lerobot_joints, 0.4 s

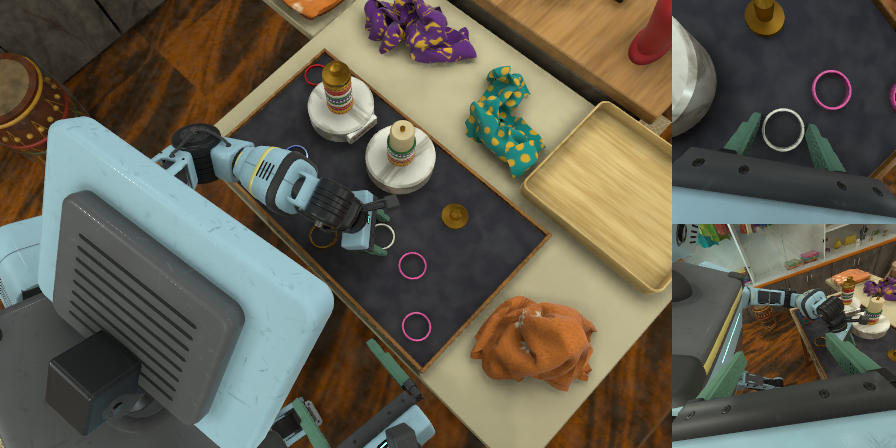R joints 77 33 0 139 -64 89 3, 304 -128 356, -3 92 -40, 100 2 -3, 110. L joints 82 30 -64 109 -130 81 25, 523 63 25, 33 -29 -90, -68 -74 -1, 63. Torso joints 385. Base. Camera 353 -151 1004, 11 29 -95, 80 -59 -9
{"right_j1.pos": 76.8, "right_j2.pos": 33.5, "right_j3.pos": 0.1, "right_j4.pos": 139.3, "right_j5.pos": -63.8, "right_j6.pos": 88.7, "right_j7.pos": 3.5, "right_grip.pos": 100, "left_j1.pos": 82.1, "left_j2.pos": 29.7, "left_j3.pos": -63.8, "left_j4.pos": 109.2, "left_j5.pos": -129.9, "left_j6.pos": 81.3, "left_j7.pos": 25.1, "left_grip.pos": 57, "t1.pos": 385.3, "forward.pos": 0.0, "left.pos": 0.0, "turn_left.pos": 0.0}

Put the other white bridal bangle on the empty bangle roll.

{"right_j1.pos": 76.8, "right_j2.pos": 33.5, "right_j3.pos": 0.1, "right_j4.pos": 139.3, "right_j5.pos": -63.8, "right_j6.pos": 88.7, "right_j7.pos": 3.5, "right_grip.pos": 100, "left_j1.pos": 82.7, "left_j2.pos": 29.7, "left_j3.pos": -63.4, "left_j4.pos": 109.6, "left_j5.pos": -129.2, "left_j6.pos": 82.1, "left_j7.pos": 25.3, "left_grip.pos": 43, "t1.pos": 385.3, "forward.pos": 0.0, "left.pos": 0.0, "turn_left.pos": 0.0}
